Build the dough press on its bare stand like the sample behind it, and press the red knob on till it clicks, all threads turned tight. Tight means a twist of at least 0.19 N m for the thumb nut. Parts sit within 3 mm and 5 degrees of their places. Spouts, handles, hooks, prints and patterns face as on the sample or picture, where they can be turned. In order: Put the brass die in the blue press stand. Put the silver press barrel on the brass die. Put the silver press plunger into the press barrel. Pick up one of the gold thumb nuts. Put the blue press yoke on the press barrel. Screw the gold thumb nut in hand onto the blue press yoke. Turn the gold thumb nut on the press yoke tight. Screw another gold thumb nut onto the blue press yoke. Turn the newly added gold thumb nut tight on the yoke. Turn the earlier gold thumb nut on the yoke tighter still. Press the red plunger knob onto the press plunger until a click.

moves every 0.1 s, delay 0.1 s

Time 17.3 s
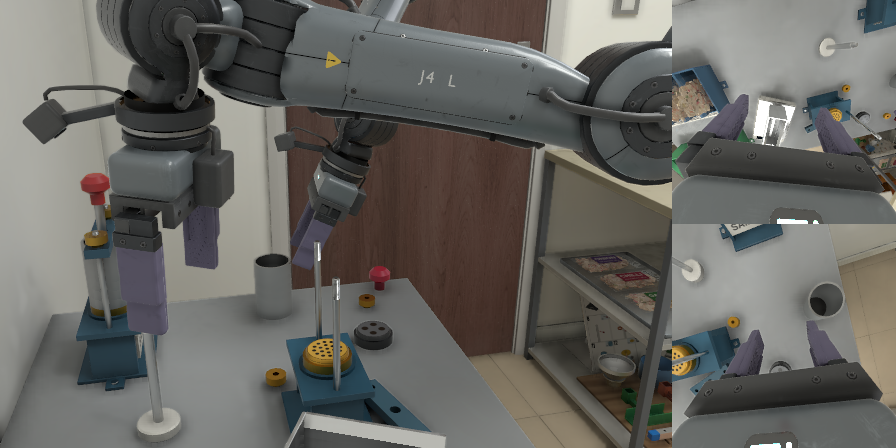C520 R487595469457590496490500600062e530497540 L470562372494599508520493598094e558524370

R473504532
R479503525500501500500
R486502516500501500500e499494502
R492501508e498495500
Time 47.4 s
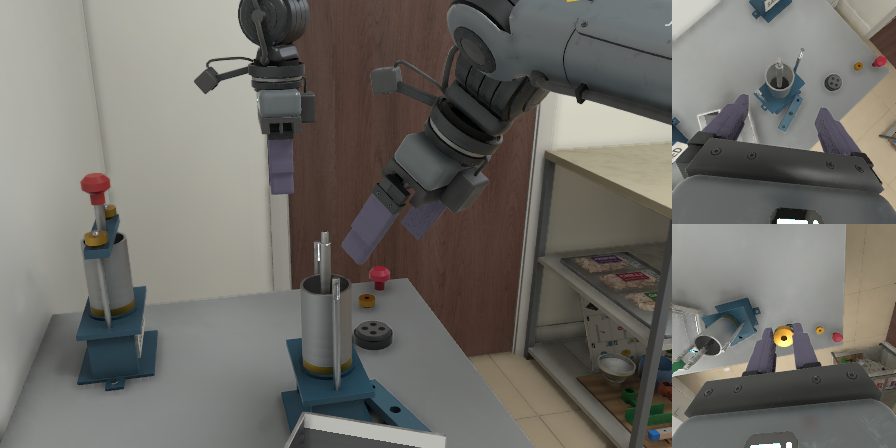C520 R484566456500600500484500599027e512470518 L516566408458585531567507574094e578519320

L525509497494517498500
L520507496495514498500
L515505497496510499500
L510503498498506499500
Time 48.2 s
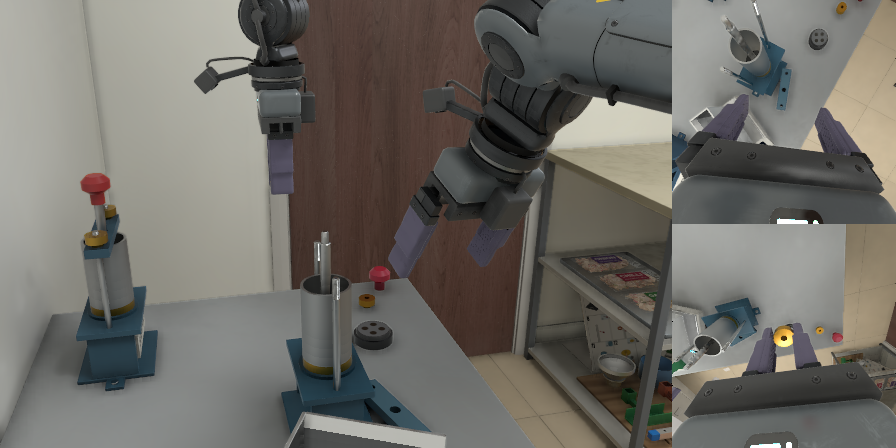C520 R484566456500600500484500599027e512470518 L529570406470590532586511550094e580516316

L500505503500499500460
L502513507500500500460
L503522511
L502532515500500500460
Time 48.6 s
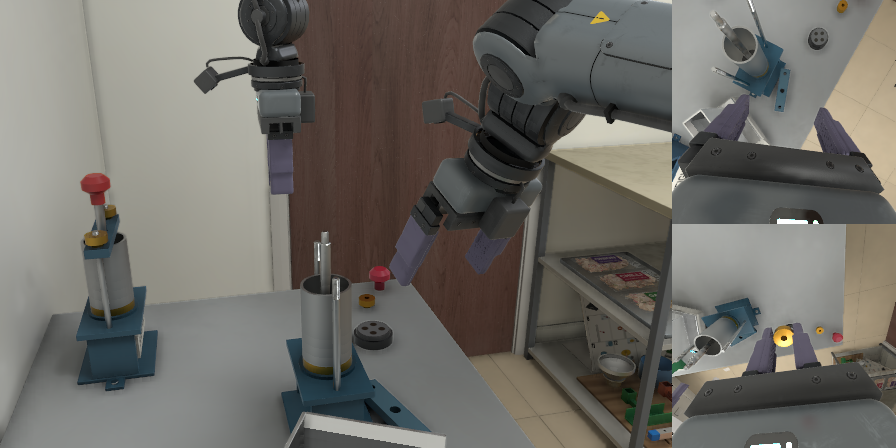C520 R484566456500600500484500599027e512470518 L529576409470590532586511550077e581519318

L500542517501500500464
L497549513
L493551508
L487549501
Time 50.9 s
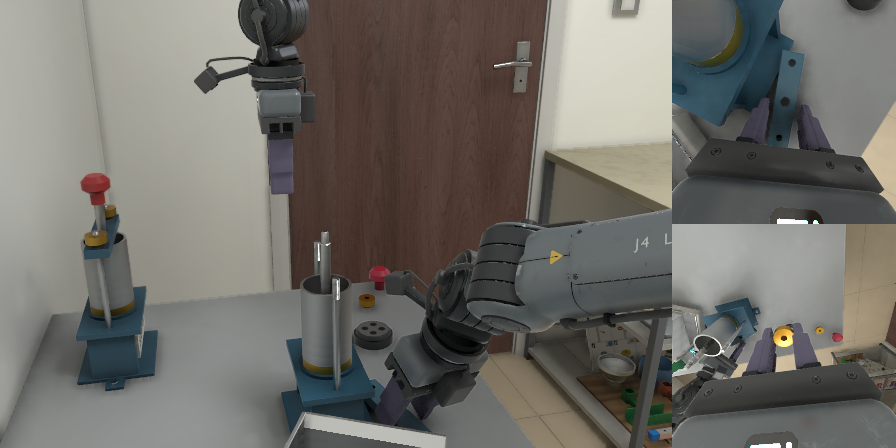C520 R484566456500600500484500599027e512469518 L521623412469590532585511551041e585531331

hold
L500500500
hold
hold
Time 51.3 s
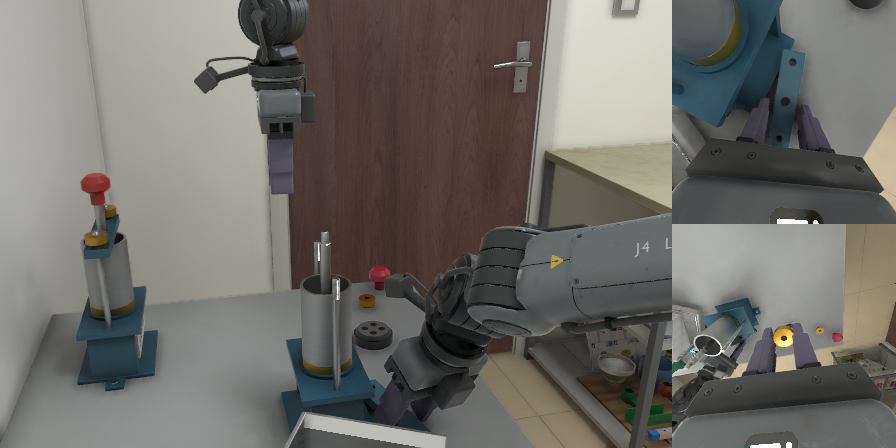C520 R484566456500600500484500599027e512470518 L521623412469589532585511551041e585531331

hold
L500500500500500500460
hold
hold
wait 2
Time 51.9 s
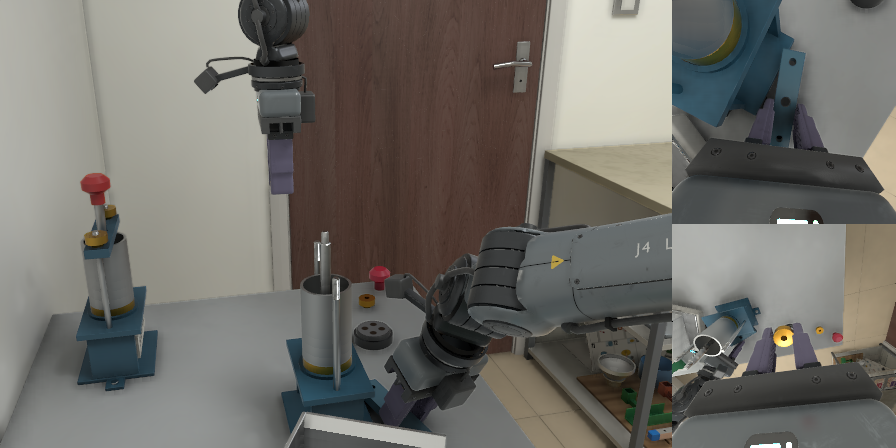C520 R484566456500600500484500599027e512470518 L521623412469589532585511551029e585531331

hold
L500499500
L500497500
L501491501
L502484501
L503475503500501499500
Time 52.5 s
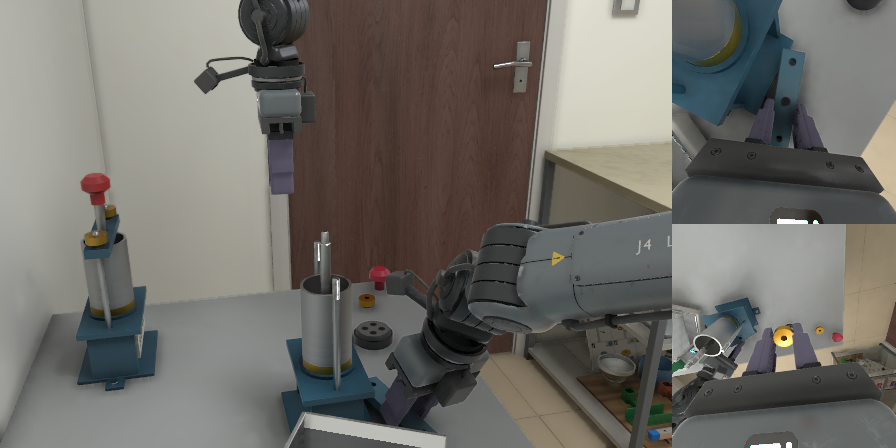C520 R484566456500600500484500599027e512470518 L522621412469589532585511551029e585531330

L503464506500503499500
L502456509500504499500
L501453511500505498500
L500452513501506497500
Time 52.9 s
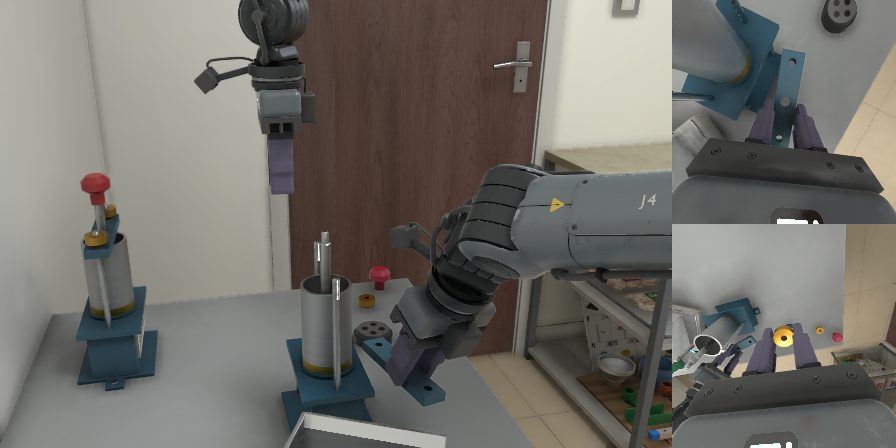C520 R484566456500600500484500599027e512470518 L523607415472590533587510547029e583528327

L500451513501506497500
L500450513500506498500
L499450513500506498500
L493452509500506497500
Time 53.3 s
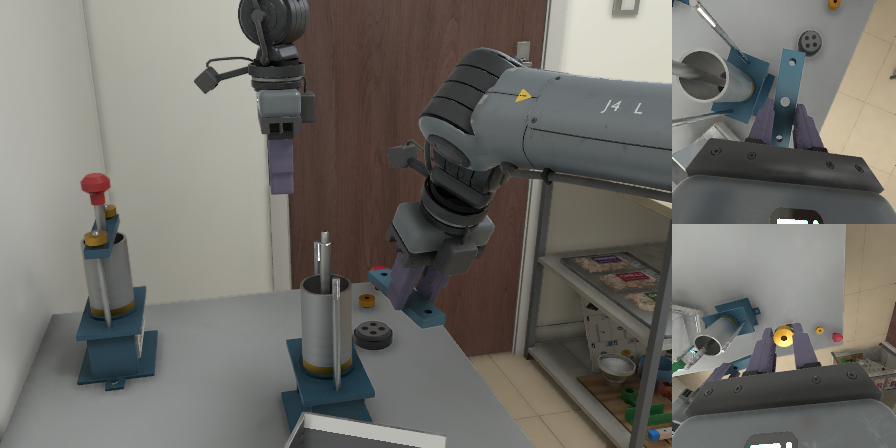C520 R484566456500600500484500599027e512470518 L523582421478590537592507538029e571522329

L485454503500507497500e462464501
L476460495501507497500e461450492
L466469485501506497500e469448488
L463478481501506498500e478457492
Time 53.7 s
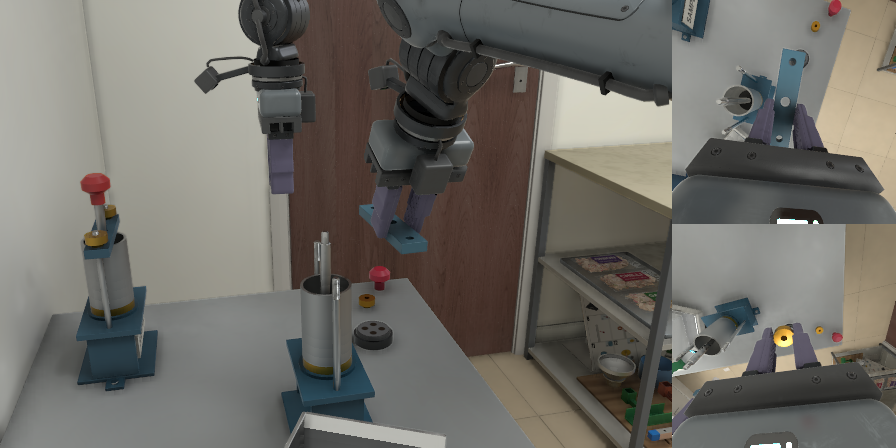C520 R484566457500600500484500599027e512470518 L517565421485591538595503530029e559509329

R500500500 L465484482500505498500e485469497
L472492486500504499500e489477499
L481502491e493485500
L491508494500501500500
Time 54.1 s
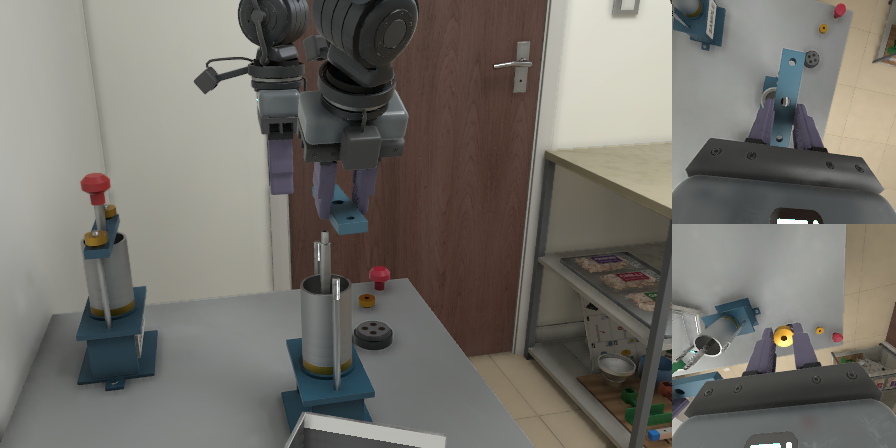C520 R484566456500600500484500599027e512470518 L502558414491591540597500522029e551493327

L497507498
hold
hold
L500500500
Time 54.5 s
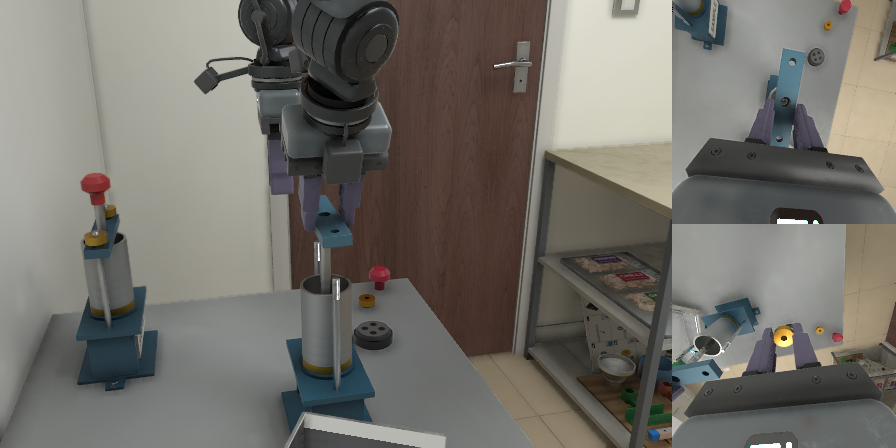C520 R484566456500600500484500599027e512470518 L500561412491591540598500522029e550492327

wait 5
L500500500
L500502500
L500506500
L500508500
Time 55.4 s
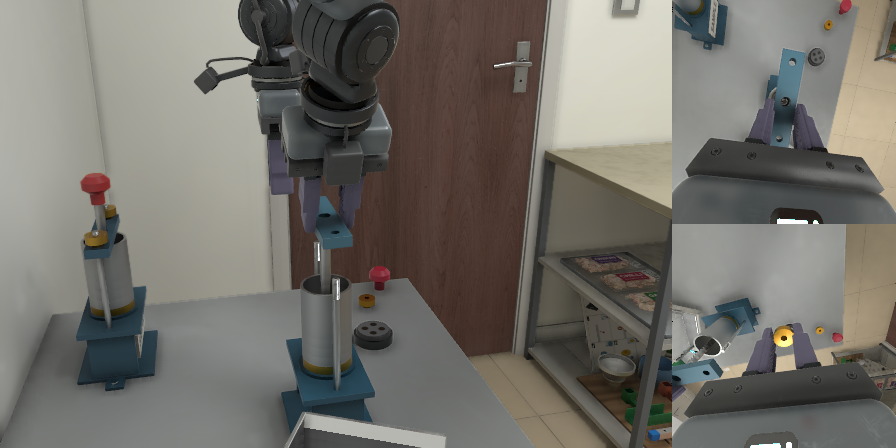C520 R484566456500600500484500599027e512470518 L500562412491591540598500522029e551493327

L500510500
L500512500
L500513500
L500512500
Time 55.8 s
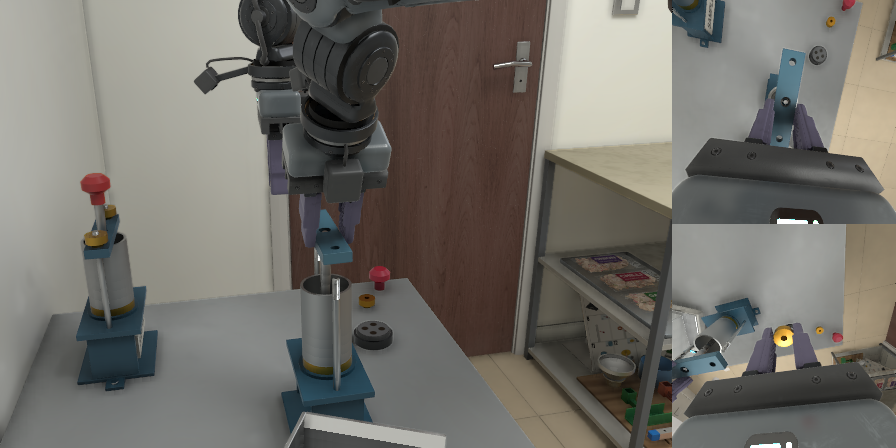C520 R484566456500600500484500599027e512470518 L500566412491591540598500522029e551495328

L500512500
L500513500
L500514500
L500514500
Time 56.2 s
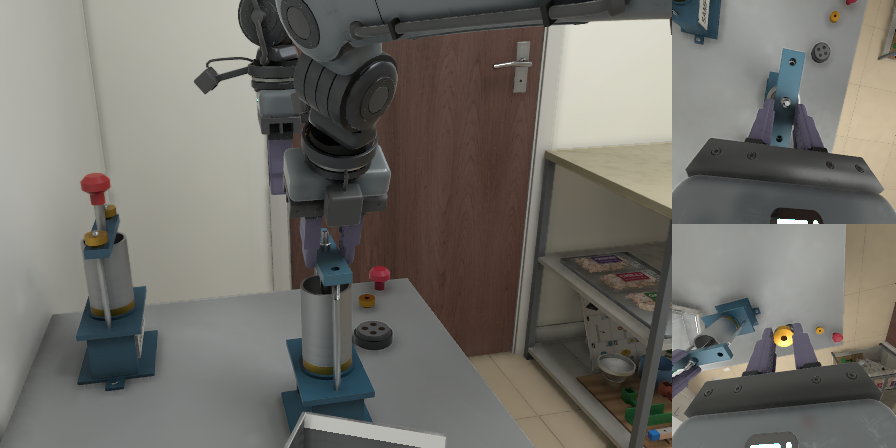C520 R484566456500600500484500599027e512470518 L500573413491591540598500522029e552498329

L500513500
L500511500501500500500
L500507500
hold
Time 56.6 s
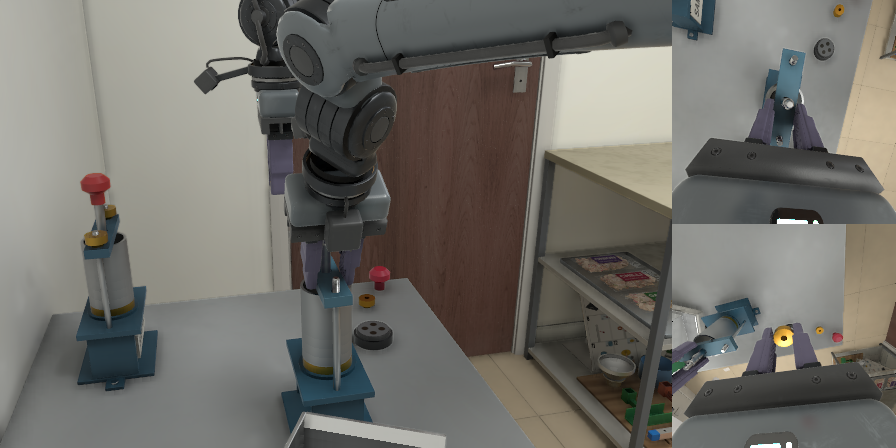C520 R484566456500600500484500599027e512470518 L500579412491591540598500522029e553500330

L500501500
hold
hold
L500501500500500500521
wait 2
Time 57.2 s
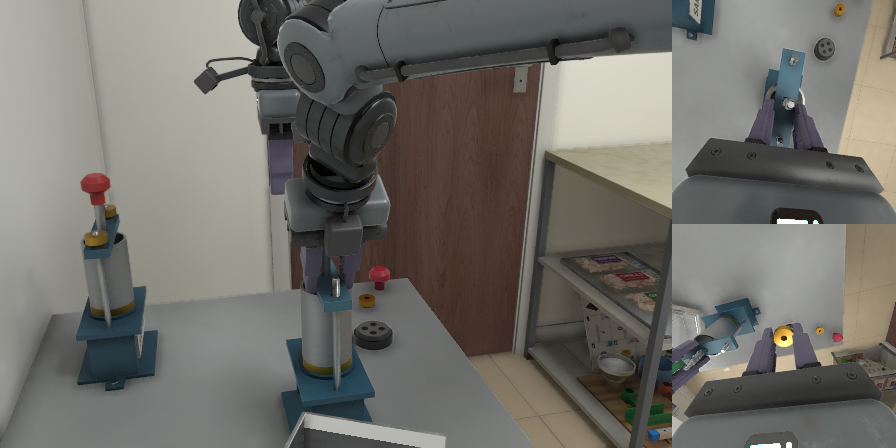C520 R484566456500600500484500599027e512470518 L500579412491591540598500521036e553500330

hold
hold
hold
R500500500500496500500 L500499500
R500500500500489500500 L500497500
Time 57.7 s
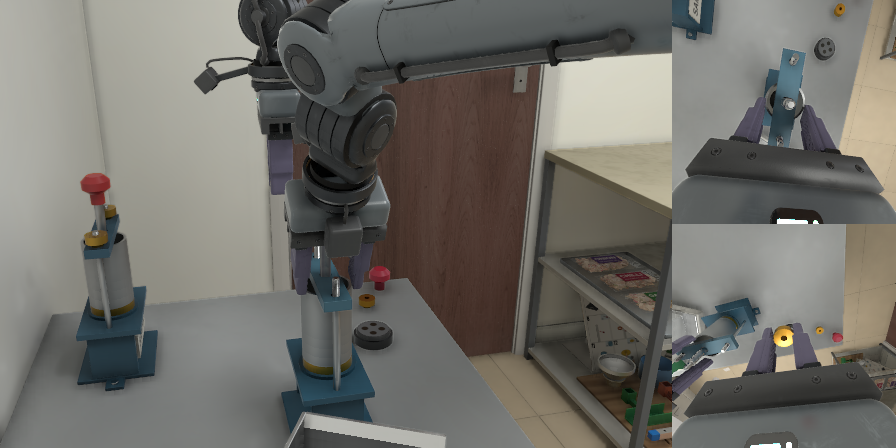C520 R484566456500600500484500599027e512470518 L500579413491591541598500521050e553500330

R500500500500477500500 L500492500
R500500500500463500500 L500484500
R500499500500454500500 L501475497
R499499500500452500500 L503468491500498499500
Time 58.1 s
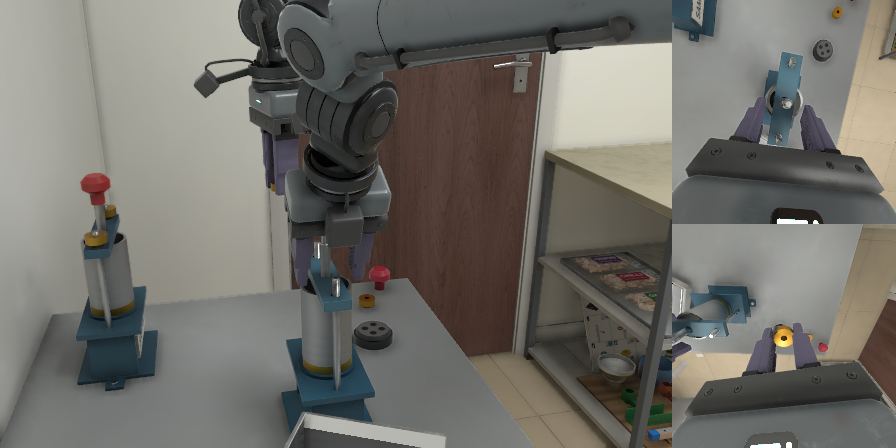C520 R484566456500600500451500587027e511468518 L500575413491591541598500521050e552499329

R500500500500452500500 L507468481500494500500
R500500500500451500500e498488496 L512473470500488500500
R501500499500451500500 L517481460500484500500
R500500499500452500500 L518487456500483500500
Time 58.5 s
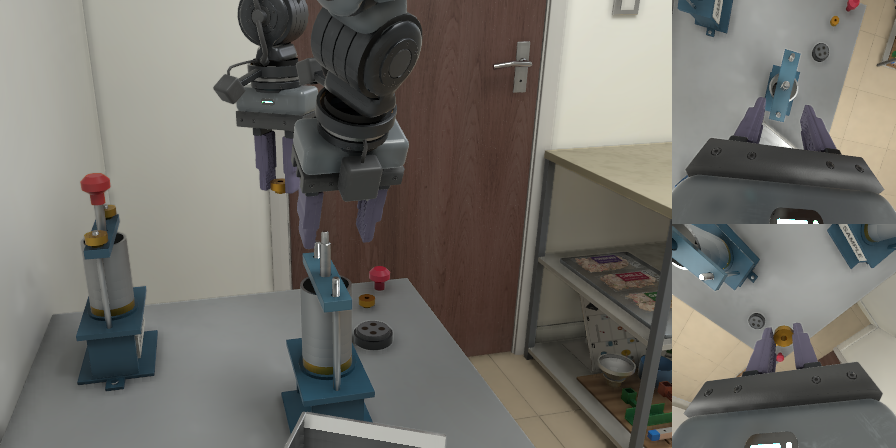C520 R484566457500600500402500521027e511463516 L504561402485591539594500535050e561493315

R500500500500452500500 L519493455501483500500
R500500501500451500500 L519497454501483500500
R500500500500454500500 L519499453501483501500
R500500500500460500500e499489493 L519500453500483501500
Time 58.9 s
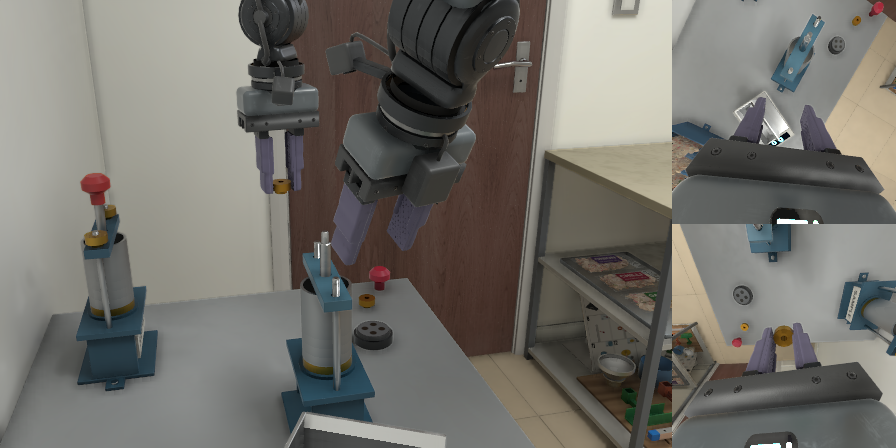C520 R484566456500600500410500457027e510460515 L511558384476591535583500555050e574491303

R501499499500471500500 L520501453500483500500
R501499498500486500500 L519501454501484500500
R502499495500494500500 L520500454501484500500
R504497490500494500500 L520500453500483501500
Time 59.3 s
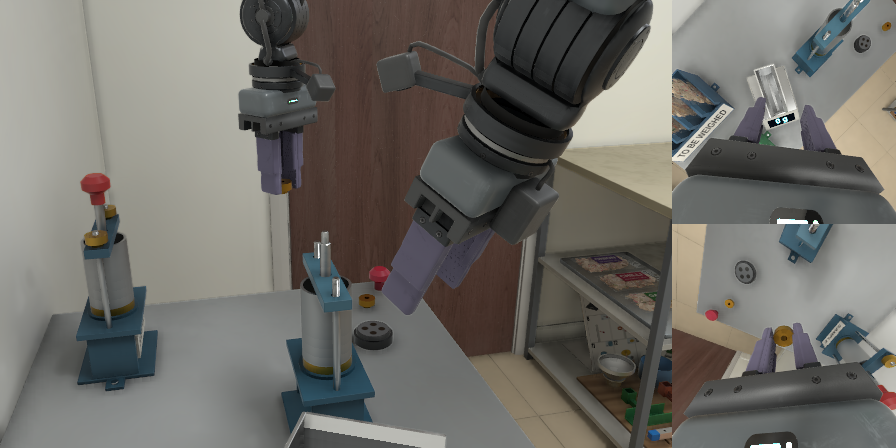C520 R484566456500600500437500422027e510456513 L520558363467590529566500575050e595485292

R507494483500491500500 L519500452500483501500
R510493477500487500500 L519500452501483500500
R512492473500484500500 L519500454501484500500
R513492471500482500500 L518500457500485501500
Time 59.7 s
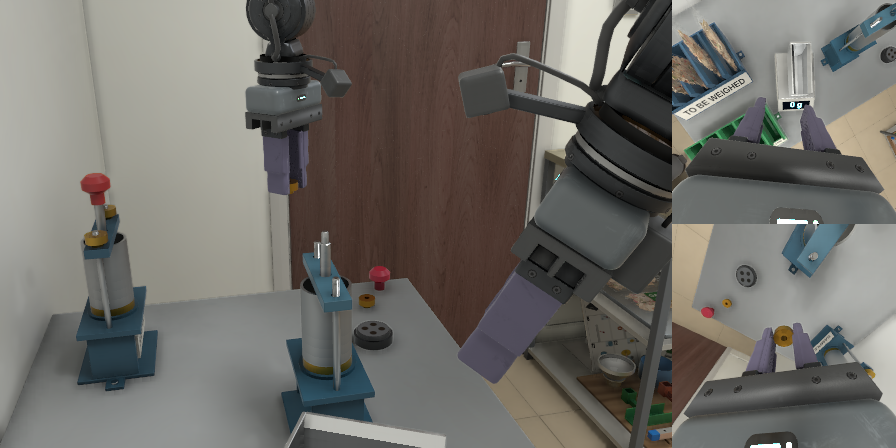C520 R487564449500600500449500414027e509455508 L529558341460590520544500590050e615476287

R513494471500482500500 L515500464500487501500
R513498471500482500500 L512500473500490500500
R512504474500483500500 L508501482500494500500
R510512478500484499500e499502474 L504500490500497500500
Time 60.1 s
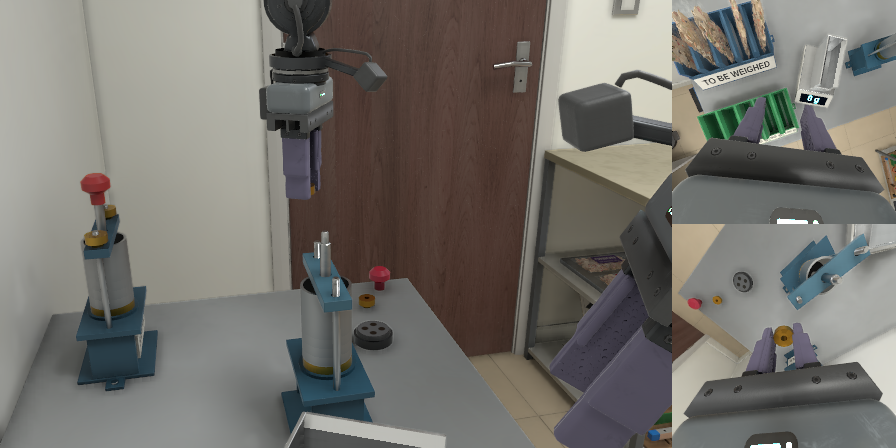C520 R493561436500600500475500403027e508453497 L535558325456589511525500597050e628467286

R507516484500488500500e500500476 L502500496
R503516491500493500500e501499480 L500500499500499500500
R501513496500497500500e501499487
R501508499
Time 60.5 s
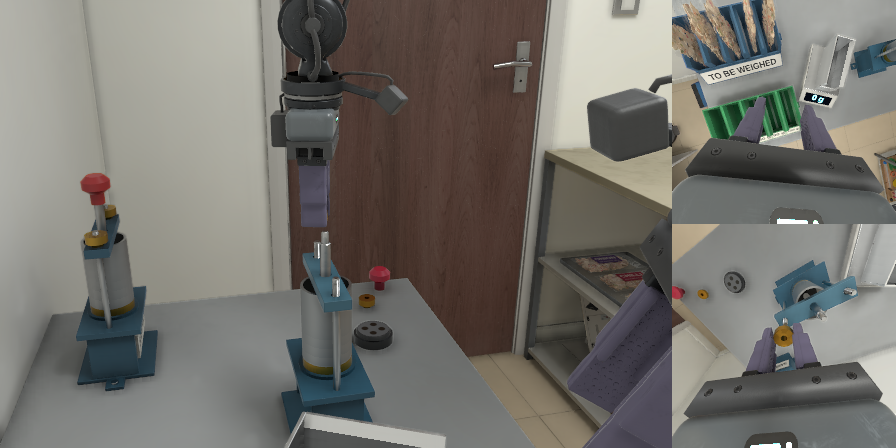C520 R496568428500600500493500400027e508453486 L536558322456589510522500598050e630465287

R500504500
hold
hold
hold
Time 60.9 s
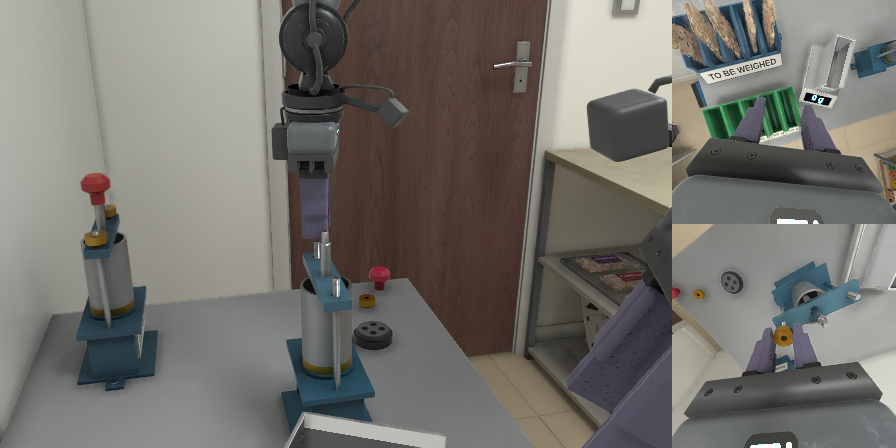C520 R497570428500600500494500400027e508454485 L536558322456589510522500598050e630465287

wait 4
R500500500
R500501500
R500503500
R500505500
R500506500
R500506500
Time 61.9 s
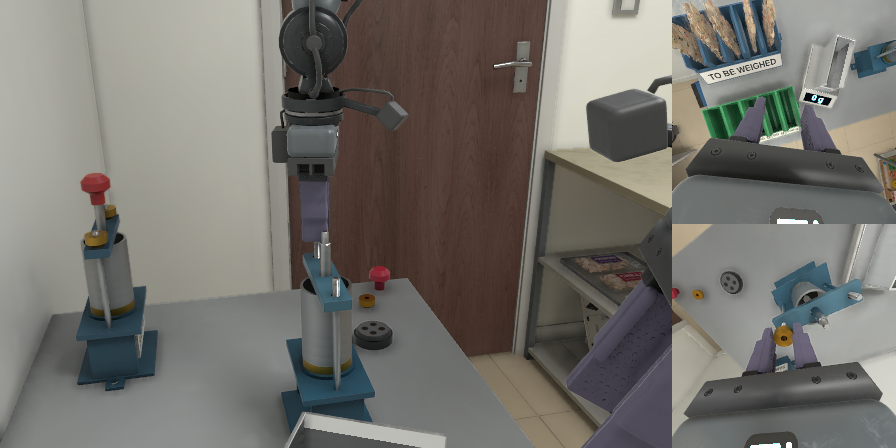C520 R496572428500600500494500400027e508455484 L536558322456589510522500598050e630465287

R501507500
R501507500e500502497
R500506500e500500497
R499504500e500500498
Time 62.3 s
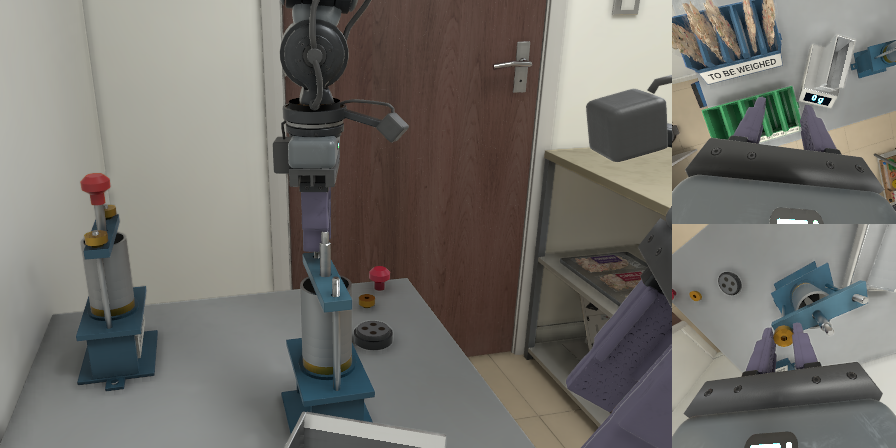C520 R497574428500600500494500400027e508456483 L536558322456589510522500598050e630465287

R500503500e500501499
R500502500e500500500
hold
hold
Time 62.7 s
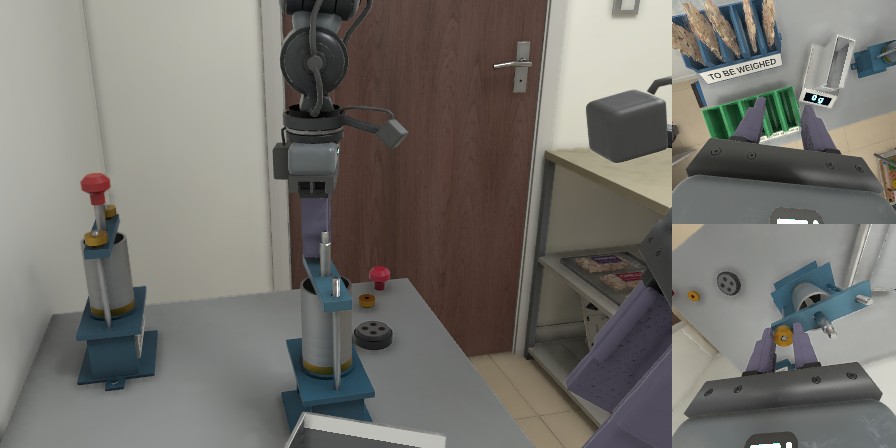C520 R497576428500600500494500400027e508456483 L536558323456589510522500598050e630466287

hold
R500501500500511500500
R500501500500525500500
R500501500500538500500
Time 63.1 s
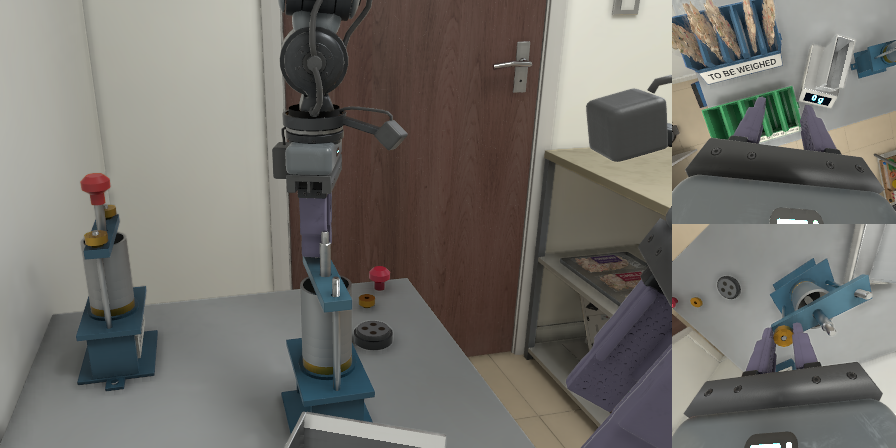C520 R497576428500600500482500402027e508457483 L536558322456589510522500598050e630466287

R500501500500548500500
R500501500500553500500
R500501500500553500500
R500501500500553500500
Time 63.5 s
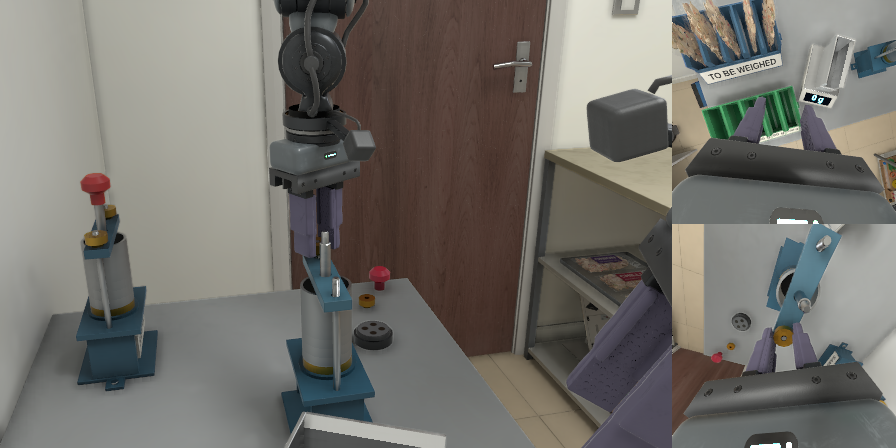C520 R497576428500600500421500439027e507463487 L536558322456589510522500598050e630466287

R500501500500553500500
R500501500500553500500
R500501500500553500500
R500501500500553500500e501512505
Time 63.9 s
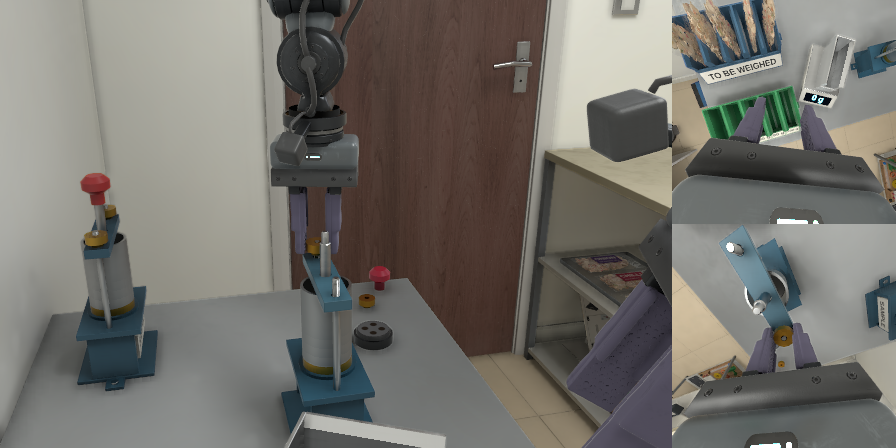C520 R497576428500600500401500516027e507470491 L536558322456589510522500598050e630466287

R500501500500553500500
R500501500500552500500
R500501500500553500500
R500501500500553500500
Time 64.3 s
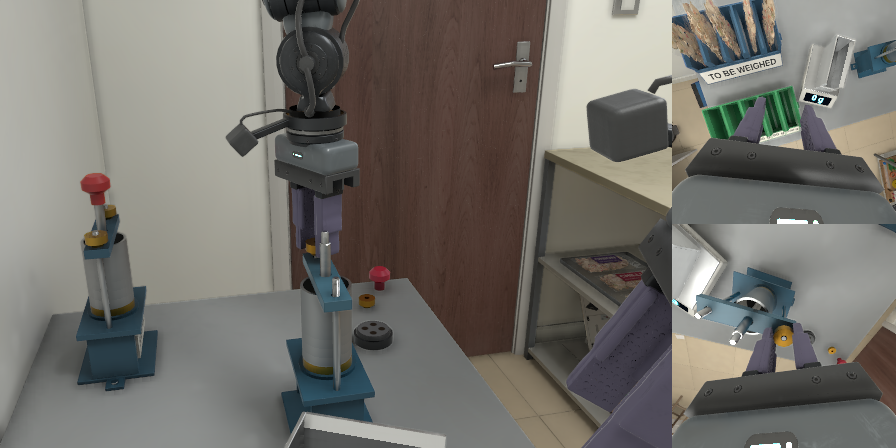C520 R497576428500600500444500583027e508476493 L536558322456589510522500598050e630466287

R500501500500553500500e502510502
R500501500500553500500e500501498
R500501500500553500500e500500499
R500501500500552500500e500500500
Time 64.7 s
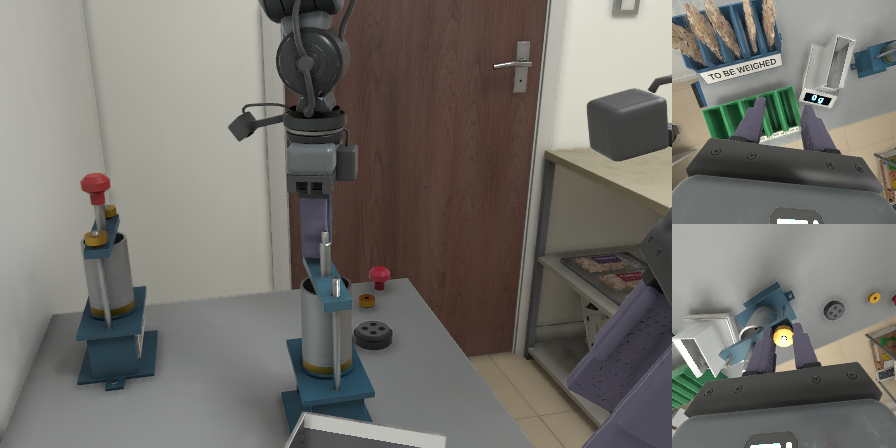C520 R497576428500600500522500597027e508479494 L536558322456589510522500598050e630465287

R500501500500552500500
R500501500500553500500e500500499
R500501500500553500500e500499499
R500501500500553500500e499497497
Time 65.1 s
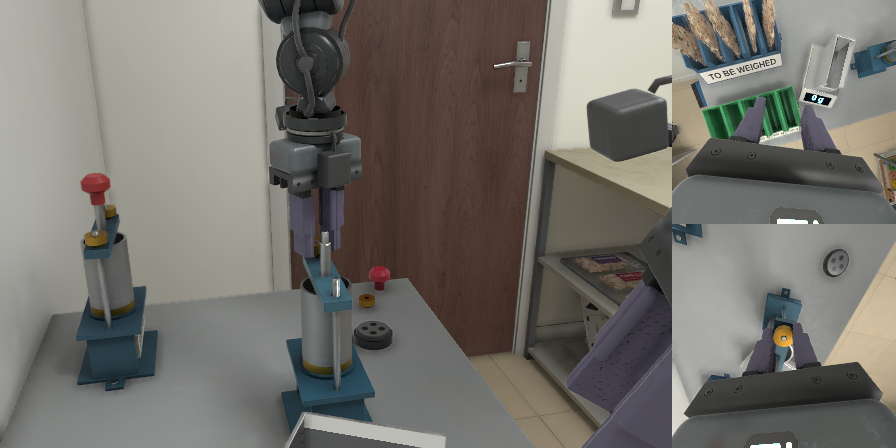C520 R497576428500600500591500541027e509480494 L536558322456589510522500598050e630465287

R500501500500552500500
R500501500500552500500e500500500
R500501500500553500500e500499500
R500501500500553500500e500500499
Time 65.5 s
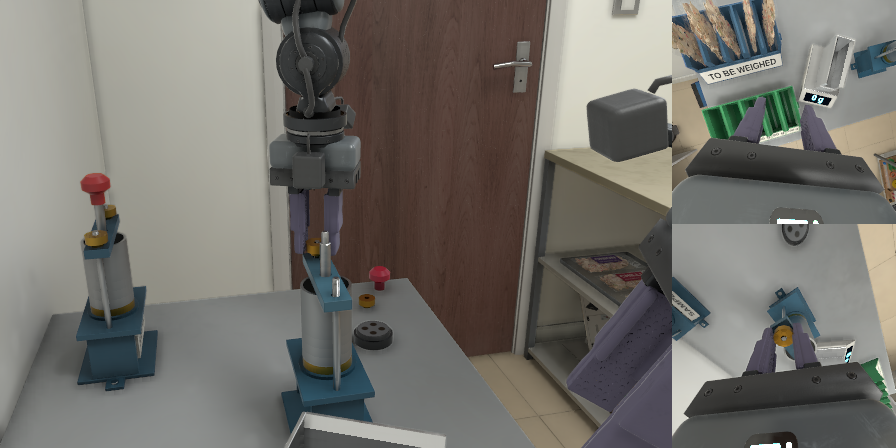C520 R497576428500600500596500472027e508480494 L536558322456589510522500598050e630466287

R500501500500551500500e500500500
R500501500500543500500
R500501500500532500500
R500501500500517500500
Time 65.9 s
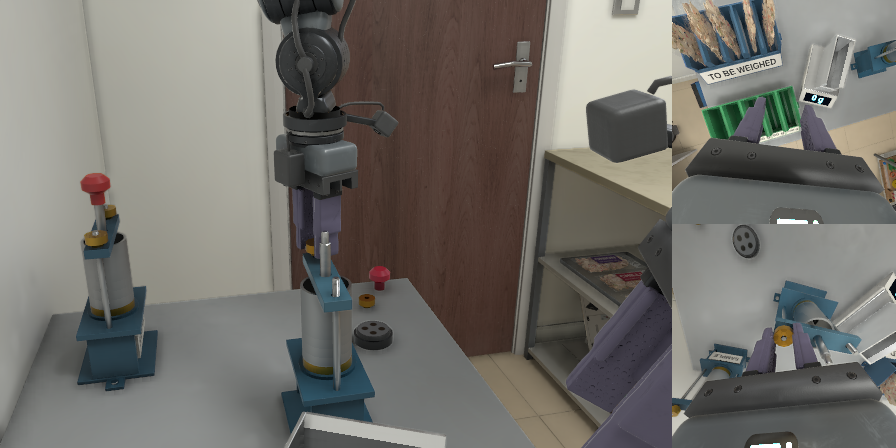C520 R497576428500600500555500416027e509480494 L536558322456589510522500598050e630466287

hold
R500501500500501500500
hold
hold
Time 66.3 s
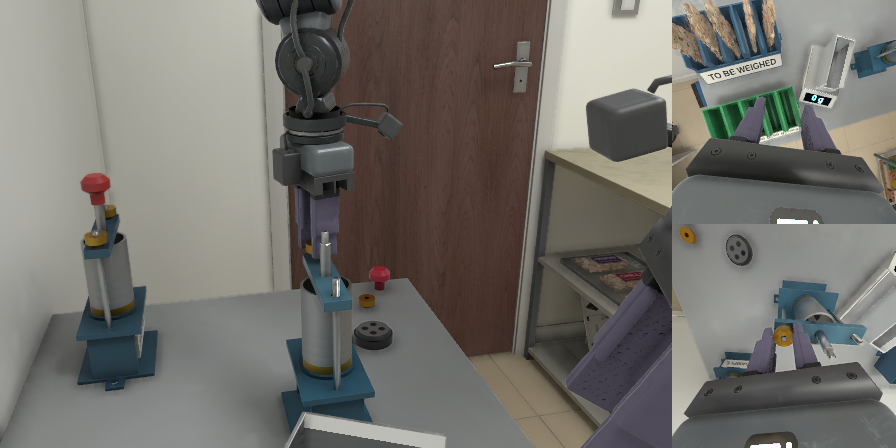C520 R497576428500600500546500411027e509482495 L536558322456589510522500598050e630466287

R500501500500495500510
R500501500500488500507
R500501500500471500500e498491497
R500501500500454500500
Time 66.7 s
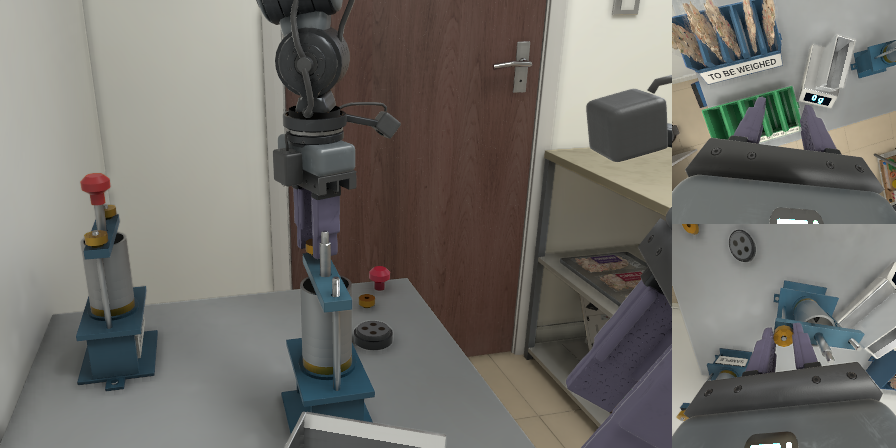C520 R497576428500600500565500424027e508480494 L536558322456589510522500598050e630466287

R500501500500446500500
R500500499500445500500
R500500499500446500500e498484494
R500500500500446500500
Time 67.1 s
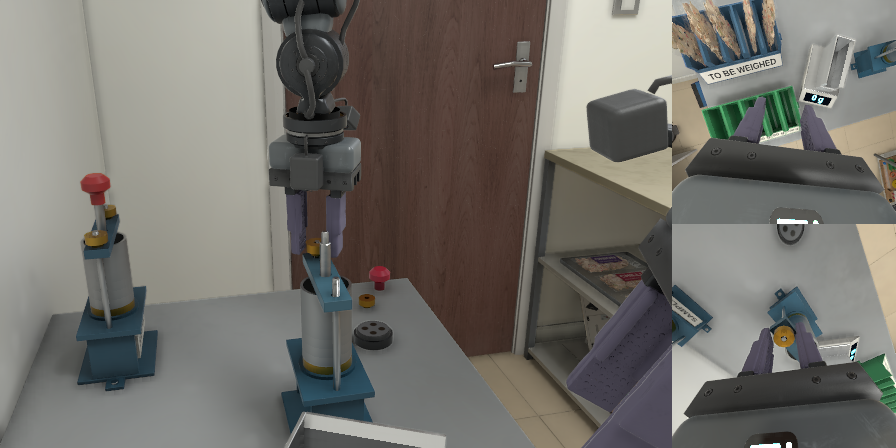C520 R497576428500600500600500496034e508474492 L536558322456589510522500598050e630465287

R500499500500446500500
R500500500500446500500
R500500500500446500500e499484492
R500500500500446500500
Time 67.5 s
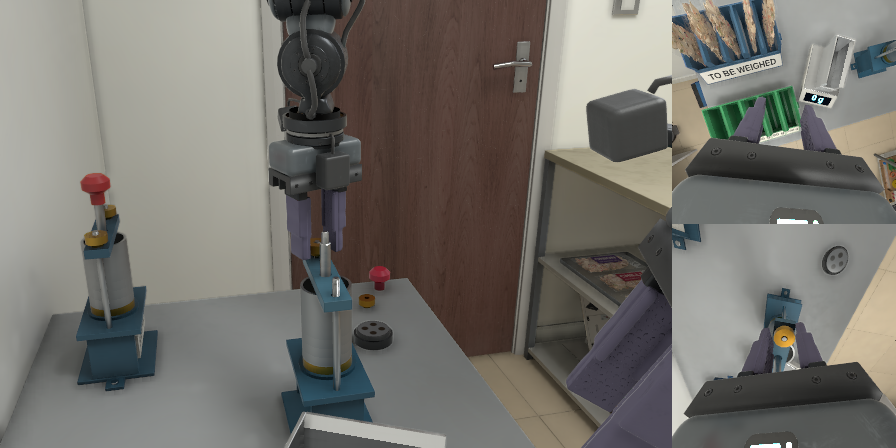C520 R497576428500600500570500572034e507468489 L536558323456589510522500598050e630465287

R500500500500446500500
R500500500500446500500e499483492
R500499500500446500500
R500499500500446500500e501490493
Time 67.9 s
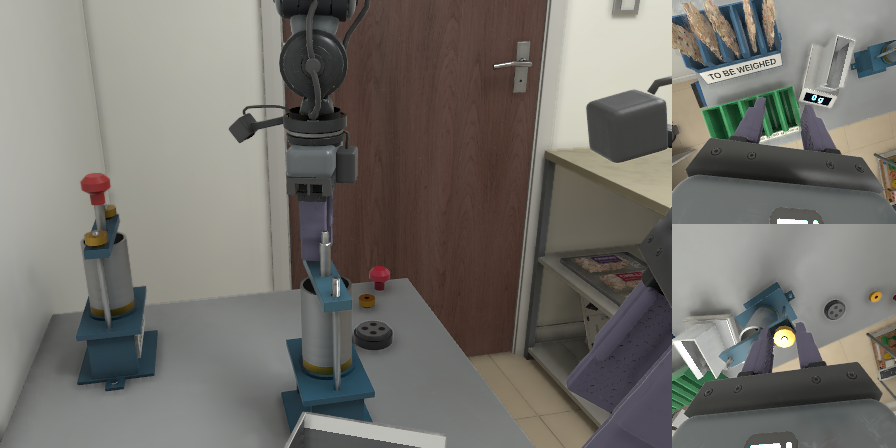C520 R497576428500600500493500600034e507461485 L536558322456589510522500598050e630466287

R500500500500446500500
R500501501500446500500e500499500
R500500500500446500500e500505502
R500500500500446500500e500499500
